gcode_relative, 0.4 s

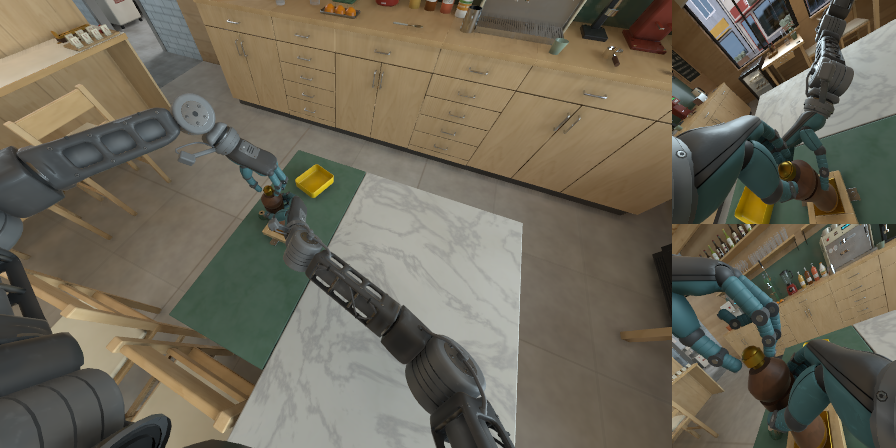R 496 358 131, 6 88 -46, 100 -8 -1, 46, tips 15 15 124, 21 77 125, 4 76 126, -12 73 122. L 495 360 210, 1 1 -100, -33 94 0, 34, tips 15 -22 124, 23 -71 126, 6 -72 125, -10 -40 66. Base. Head 25 59. Camera 221 29 676, 47 22 -86, 43 -90 0

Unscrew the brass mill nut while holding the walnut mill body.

T1 G91 G1 X0.0 Y0.0 Z0.0 A0.0 B0.0 C0.0 S31.5
T2 G91 G1 X-0.1 Y-0.1 Z-0.3 A0.2 B0.3 C-47.0 S34.1
